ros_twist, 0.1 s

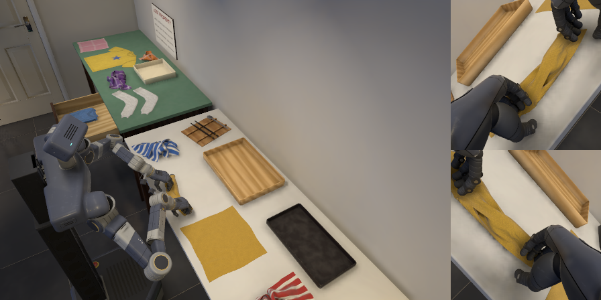R 430 -132 816, 0 0 -100, 96 27 0, 25, tips 15 27 124, 21 67 126, 4 66 125, -13 67 122, -28 70 109. L 420 57 816, 1 0 -100, -94 34 -1, 25, tips 15 -27 124, 21 -67 126, 4 -66 125, -12 -67 122, -28 -68 109. Base. Camera 109 -1141 2159, 38 65 -66, 86 -50 0

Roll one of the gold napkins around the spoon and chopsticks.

right_twist: {linear: {x: 0.000, y: 0.000, z: 0.000}, angular: {x: 0.00, y: 0.00, z: 0.00}}
right_gripper: {position: 0.016}
right_thumb: {thumb_x: 0.000, thumb_y: 0.011, thumb_z: 0.000}
right_index: {index_x: 0.000, index_y: -0.033, index_z: 0.000}
right_middle: {middle_x: 0.000, middle_y: -0.013, middle_z: 0.000}
right_ring: {ring_x: 0.000, ring_y: -0.013, ring_z: 0.000}
right_little: {little_x: -0.001, little_y: -0.013, little_z: 0.000}
left_twist: {linear: {x: 0.000, y: 0.000, z: 0.000}, angular: {x: 0.00, y: 0.00, z: 0.00}}
left_gripper: {position: 0.018}
left_thumb: {thumb_x: 0.000, thumb_y: 0.000, thumb_z: 0.000}
left_index: {index_x: 0.000, index_y: 0.010, index_z: 0.000}
left_middle: {middle_x: 0.000, middle_y: 0.000, middle_z: 0.000}
left_ring: {ring_x: 0.000, ring_y: 0.013, ring_z: 0.000}
left_little: {little_x: -0.001, little_y: 0.014, little_z: 0.000}
cmd_vel: {linear: {x: 0.000, y: 0.000}, angular: {z: 0.00}}
